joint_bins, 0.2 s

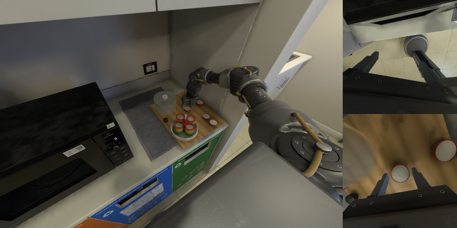R joints 80 48 -100 64 -59 -6 -60, 625 -498 969, 24 -6 -97, -24 -97 0, 62. L joints 154 50 -122 135 -77 41 149, 351 330 1320, 0 0 -100, -34 -94 0, 110. Torso joints 889. Base. Head -32 46. Camera 119 -43 1586, 59 -37 -72, -53 -85 0

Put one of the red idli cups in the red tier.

125 127 128 125 132 128 127 145 128 128 128 128 128 128 128 255 128 128 128 128 128 128
